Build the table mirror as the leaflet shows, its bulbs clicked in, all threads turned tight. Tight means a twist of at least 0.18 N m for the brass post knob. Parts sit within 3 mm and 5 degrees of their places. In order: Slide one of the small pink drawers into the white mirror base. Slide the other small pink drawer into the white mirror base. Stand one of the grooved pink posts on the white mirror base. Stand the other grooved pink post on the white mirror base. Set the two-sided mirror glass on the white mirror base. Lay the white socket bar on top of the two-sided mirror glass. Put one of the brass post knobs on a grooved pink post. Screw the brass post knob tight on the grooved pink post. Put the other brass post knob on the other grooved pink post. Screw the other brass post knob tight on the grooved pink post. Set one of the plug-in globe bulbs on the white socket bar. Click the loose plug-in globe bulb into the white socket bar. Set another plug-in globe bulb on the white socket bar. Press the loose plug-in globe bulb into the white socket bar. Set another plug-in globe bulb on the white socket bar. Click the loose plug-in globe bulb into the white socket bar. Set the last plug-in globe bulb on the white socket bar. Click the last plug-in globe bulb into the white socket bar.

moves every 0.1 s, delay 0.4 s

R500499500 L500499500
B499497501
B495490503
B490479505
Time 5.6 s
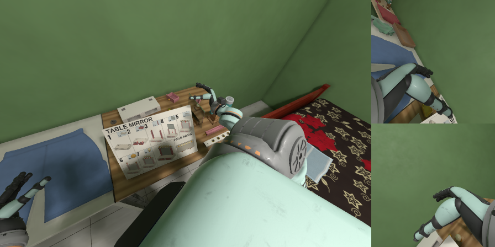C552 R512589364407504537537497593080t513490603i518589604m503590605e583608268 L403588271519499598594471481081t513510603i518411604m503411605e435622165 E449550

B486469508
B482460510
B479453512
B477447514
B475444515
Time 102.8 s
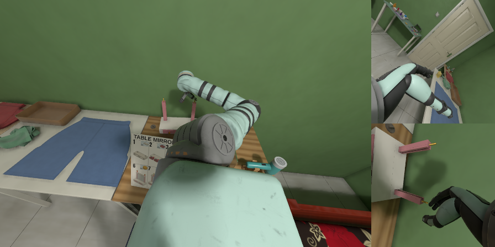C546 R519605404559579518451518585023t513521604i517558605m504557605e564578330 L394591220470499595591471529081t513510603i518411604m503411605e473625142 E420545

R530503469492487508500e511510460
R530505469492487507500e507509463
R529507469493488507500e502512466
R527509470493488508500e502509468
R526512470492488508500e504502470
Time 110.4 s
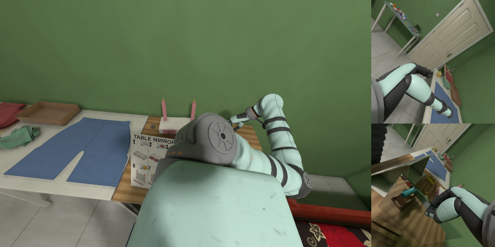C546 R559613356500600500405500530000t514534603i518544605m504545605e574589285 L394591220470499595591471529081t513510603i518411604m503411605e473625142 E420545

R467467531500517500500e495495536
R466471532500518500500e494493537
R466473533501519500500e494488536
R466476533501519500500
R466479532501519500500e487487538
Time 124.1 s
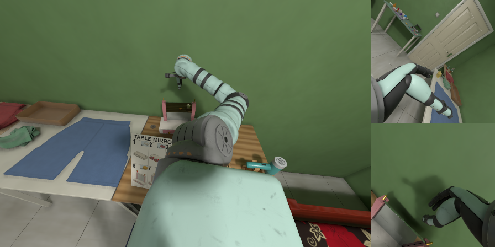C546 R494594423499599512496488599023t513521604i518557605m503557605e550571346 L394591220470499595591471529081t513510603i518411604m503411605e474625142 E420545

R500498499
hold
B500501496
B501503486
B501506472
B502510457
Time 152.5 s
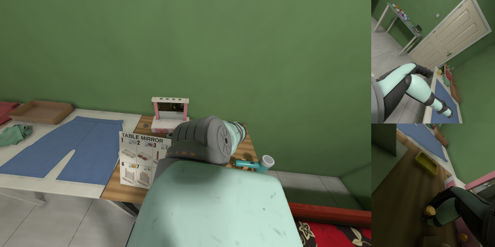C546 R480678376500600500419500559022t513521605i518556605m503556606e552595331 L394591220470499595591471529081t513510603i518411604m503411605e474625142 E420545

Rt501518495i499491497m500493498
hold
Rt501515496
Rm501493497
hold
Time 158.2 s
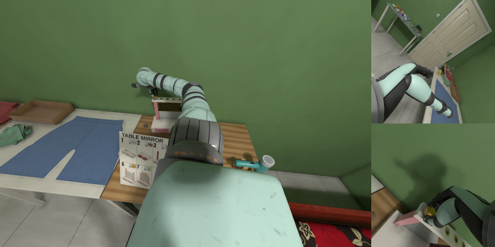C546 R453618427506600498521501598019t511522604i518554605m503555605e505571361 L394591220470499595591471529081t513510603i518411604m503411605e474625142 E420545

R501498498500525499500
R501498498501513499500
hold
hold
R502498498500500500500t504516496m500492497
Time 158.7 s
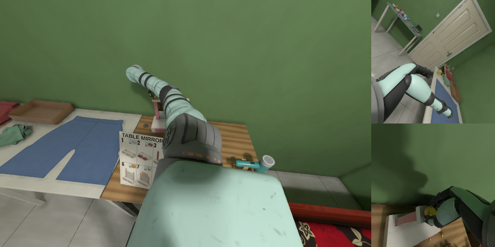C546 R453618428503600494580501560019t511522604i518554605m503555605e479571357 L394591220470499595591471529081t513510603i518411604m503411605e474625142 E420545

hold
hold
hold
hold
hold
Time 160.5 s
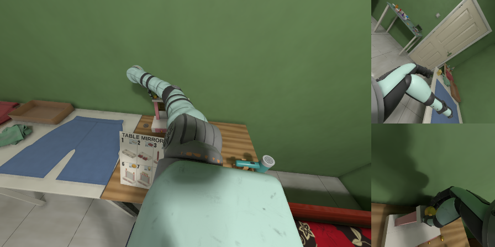C546 R454618428505600497553500585024t513520605i518557605m502558605e497573360 L395591220470499595591471529081t513510603i518411604m503411605e474625142 E420545

R500497497500442501500t500501500m501501500
R501497499500442501500
R502497500500442501500
R502497500500444501500
R501498498501454501500
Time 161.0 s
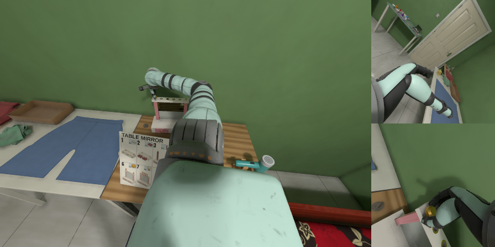C546 R453618426506600502448502585029t513518605i518559605m503560605e520568360 L394591220470499595591471529081t513510603i518411604m503411605e474625142 E420545

R500498497501467501500
R500498498500482500500
R501498498500494500500
hold
hold
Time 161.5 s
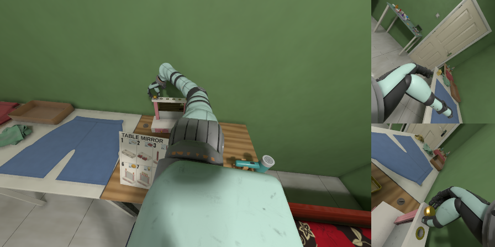C546 R454618426501600506401500511028t513519605i518560605m503560605e511574360 L394591220470499595591471529081t513510603i518411604m503411605e474625142 E420545

hold
hold
R500498500
hold
Ri499501501
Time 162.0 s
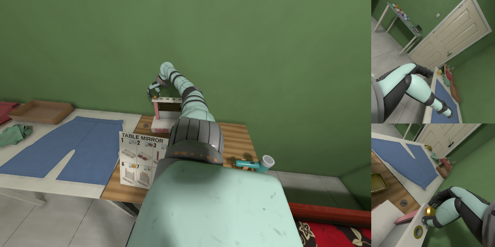C546 R454618426501600506400500506028t513519605i518560605m503560605e509574360 L394591220470499595591471529081t513510603i518411604m503411605e474625142 E420545

hold
hold
R501497501497501500500t500505500i500495500m500495500
R501497502495502500500t500504499i500496499m500499499
R500497501496504500500t501510498i500493498m500497499
R501498500499511500500t500501500i500498500
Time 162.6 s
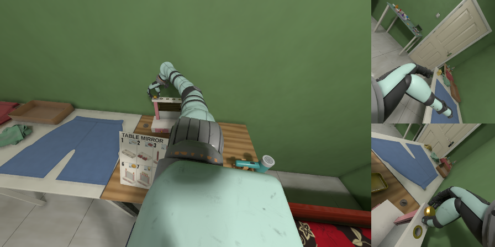C546 R454618426501600506400500506029t513519605i517561606m503560605e508574360 L394591220470499595591471529081t513510603i518411604m503411605e474625142 E420545

R502498500500530499500t500506499i500495499m500497500
R502497499500548500500t501512497i500490498m500496499
R501497497501555501500t502519494i499487496m500495499
R500498496501555501500t503518494e517475502
R499499497500556501500i499487496m500495499
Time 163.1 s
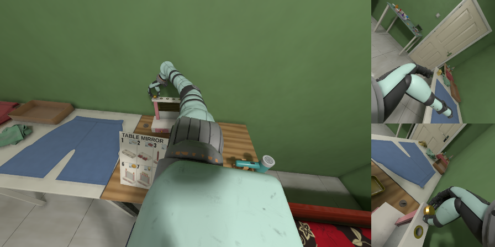C546 R454617428502600500405502530022t512522604i518557605m503557604e512573360 L394591220470499595591471529081t513510603i518411604m503411605e474625142 E420545

R498498499500557501500t504517495
R499498500501558501500t504516495
R501498500501559500500t504515496i499488497m500496499
R501498500500559500500t504513496i499490497m500497499
R500498499500557500500t504511497i499491498m501498499
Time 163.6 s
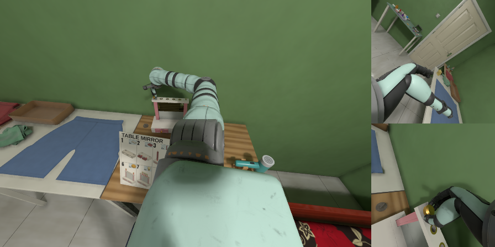C546 R454618427501600499479501598019t511524604i518556605m503555605e518563361 L394591220470499595591471529081t513510603i518411604m503411605e474625142 E420545

R499498497500547499500t504510498i499492498m501499499
R499498497500534499500t503509498
R500498497499519500500t502508498i499493498
R501498497499507500500t502507498m500499500
Rt502506499
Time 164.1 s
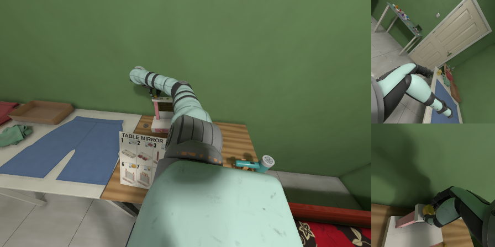C546 R454618428500600500574500568019t513523604i518557606m504555605e492570360 L394591220470499595591471529081t513510603i518411604m503411605e474625142 E420545

Rt502507499
R501498498t502509498
hold
Rt501505499i500496499
R501498498500499500500t501500500i500499500m500499500
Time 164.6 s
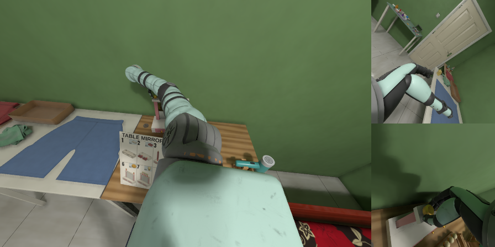C546 R454618428500600499584501554020t513522604i518556605m504555605e484570359 L394591220470499595591471529081t513510603i518411604m503411605e474625142 E420545

R501498499500497500500t500499500i500501500m500501500
R501498499501494500500t500498500i500501500m500502500
R501498499501483500500t500498500i500502500m500503500
R502498499500464500500t500497500i500503500m500503500
R502498499499450500500i500502500
R502498498499445500500
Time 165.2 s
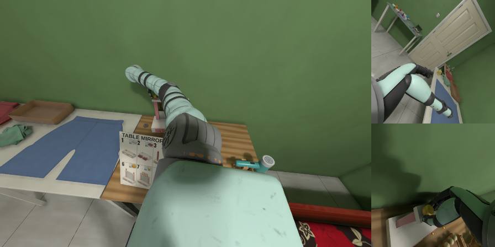C546 R454618427500600500582500558023t513521605i518558606m503556605e487570360 L394591220470499595591471529081t513510603i518411604m503411605e474625142 E420545

R501497498500444501500
R499497498500443501500m500501500
R499497498499444501500
R500498500499446501500e519512495
R501498501500447501500
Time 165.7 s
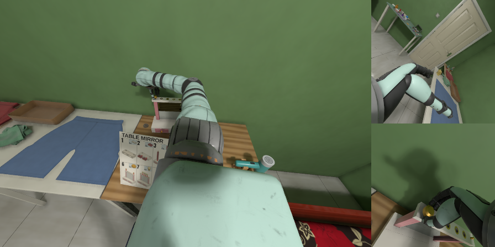C546 R454618427501600500507500600028t513518605i518560606m503559605e513563362 L394591220470499595591471529081t513510603i518411604m503411605e474625142 E420545

R502498501500446501500
R501498500501449501500
R499499499501459501500
R499498498501472500500
R500498498500486500500
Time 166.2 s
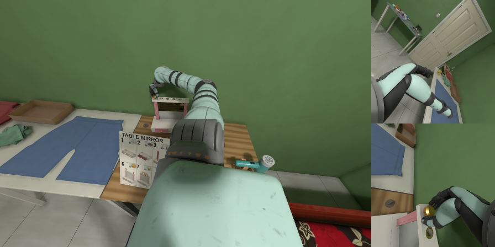C546 R454617427501600499417502556029t513518605i518560606m503560605e520569360 L394590220470499595591471529081t513510603i518411604m503411605e473625142 E420545

R501497498
hold
hold
hold
R501499499501501500500t500502500i500497500m500499500
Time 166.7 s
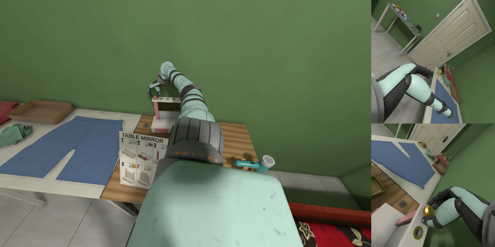C546 R454617427500600500401500515029t513518605i518560606m503560605e508572361 L394591220470499595591471529081t513510603i518411604m503411605e474625142 E420545

R501499499501502500500i500498500m500500501
R501499499500505500500t500507499i500495499m500498500
R501498499500511500500t500502500i500497500
R502498500500530499500t500503499i500497499
R501497499500548500500t501508498i499493498m500497499
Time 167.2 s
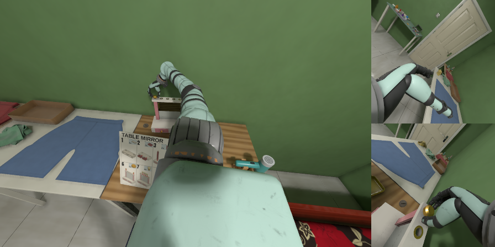C546 R454618427500600500401500516027t513519605i518559606m503559605e509572360 L394591220470499595591471529081t513510603i518411604m503411605e474625142 E420545

R501498497501553501500t502515496i499489497m500495499
R500499497501553501500t502517495i499488497m500494498
R499499498500554501500e490481503
R500499499500557500500i499488496m500493497
R501499500500558500500
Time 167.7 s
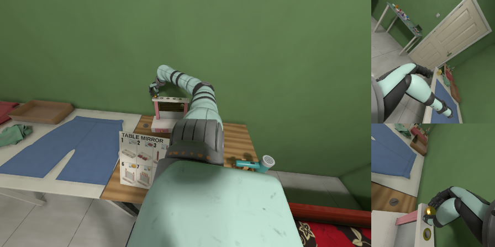C546 R454618427502600500424501565021t513523604i518556605m503558605e520569360 L394590220470499595591471529081t513510603i518411604m503411605e474625142 E420545

R501498500501558501500
R501498500501559500500
R502498499500558500500
R501498498500548499500
R501498497500535499500
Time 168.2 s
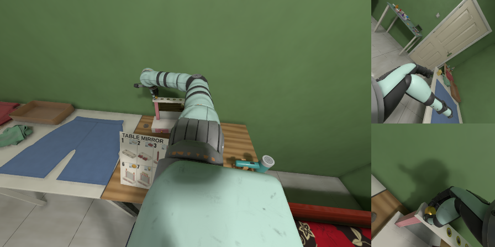C546 R454618428500600499530501595019t513524604i517555605m503556604e508564362 L394591220470499595591471529081t513510603i518411604m503411605e474625142 E420545

R501498496501520500500
Rt501515496i500491498m501495499
R502498498500501500500t500511497i500493498m501496499
hold
Rt500510497i500493498m500496499
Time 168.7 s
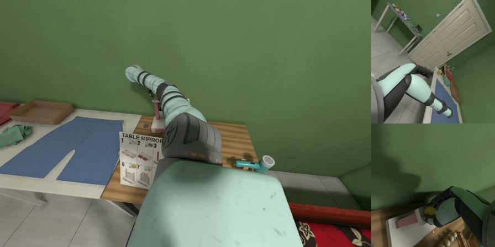C546 R454618427500600499588500547019t513524604i517554605m503556604e482569358 L394591220470499595591471529081t513510603i518411604m503411605e475625142 E420545

Rt500509498i500494499
hold
Ri499494498
R502498498m500497499
Rt500508498i499495498
hold
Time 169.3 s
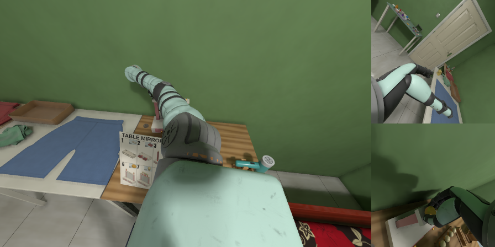C546 R454618427500600499589500546020t513523604i518555605m503557605e480569358 L394591220470499595591471529081t513510603i518411604m503411605e474625142 E420545

Rt501509498
Rt501510498i500494499
Rt500506498i500496499m500498499
R501498498t500501500i500499500m500499500
R501498498500498500500t500499500i500501500m500501500
R501498499500494500500t500498500i500502500m500502500
R501498499500486500500t500498500i500502500m500502500
R502498499500470500500t500498500i500502500m500502500
R502498499500456500500m500501500
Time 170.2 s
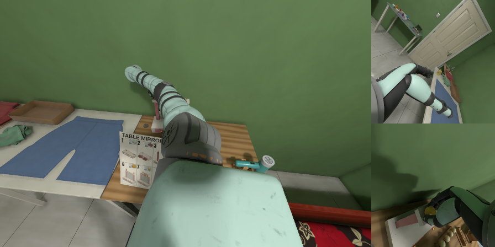C546 R454618427500600499589500546021t512522604i518555605m503557605e482569358 L394591220470499595591471529081t513510603i518411604m503411605e474625142 E420545

R502498498500451500500t500499500
R501497498500450501500
R500497498500450501500
R499497498500450501500i500501500
R500498499499450501500
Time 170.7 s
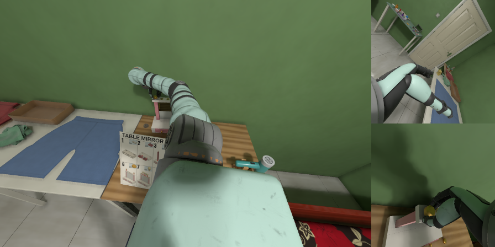C546 R454618427501600500553500585026t513520604i518558605m503560605e504566362 L394591220470499595591471529081t513510603i518411604m503411605e474625142 E420545

R501498500499450501500
R501497501500451501500
R501497501501451501500
R501498501501451501500
R501499499501455500500
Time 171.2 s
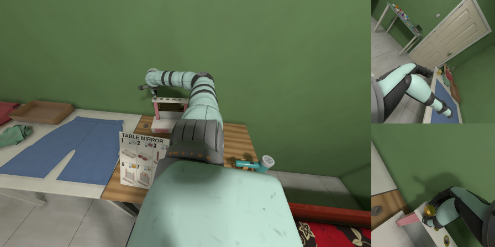C546 R454619427501600499462502592027t513519604i518559605m503560605e521560361 L394591220470499595591471529081t513510603i518411604m503411605e474625142 E420545

R499499498500464500500t500499500
R499498498500475500500
R500498498501488500500
Ri500501500
hold
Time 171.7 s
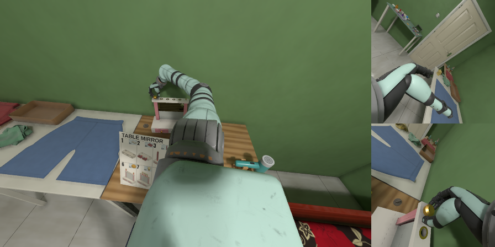C546 R454618427500600500404500530027t513519604i518559605m503560605e511572360 L394591220470499595591471529081t513510603i518411604m503411605e474625142 E420545

hold
R501497499t500504500i500495500m500496500
R501497499499502500500t500505500
R501497499499505500500t500502500i500499500m501500500
R501497499500511500500t501506499i500497499m500499500
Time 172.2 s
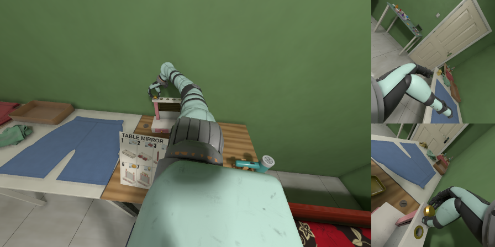C546 R454618427500600501401500514028t512519604i518560605m503560605e508572361 L394591220470499595591471529081t513510603i518411604m503411605e474625142 E420545

R502498499500530499500t501509498i499494498m500498499
R502498499500548500500t501507498i499495498m500498499
R501497497501553501500t501508498i499494498m500498499
R500498496501553501500t502510497i500492498m500498499e506465503
R499499497500553501500t502512497i500491498m500497499
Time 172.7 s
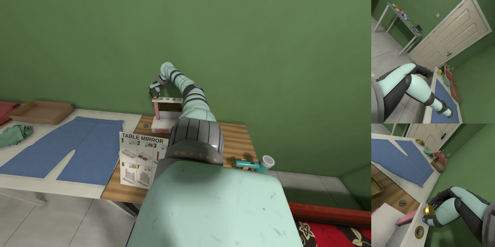C546 R454618427501600500404501529022t512522604i518557605m503557605e516570360 L394591220470499595591471529081t513510603i518411604m503411605e474625142 E420545

R499498499500555501500t503514496i500489497m500496499
R500498501500557500500t503515496
R501498501500558500500i499489497
R501498500501559500500t503516495i499487496m501494498
R500498498501558500500
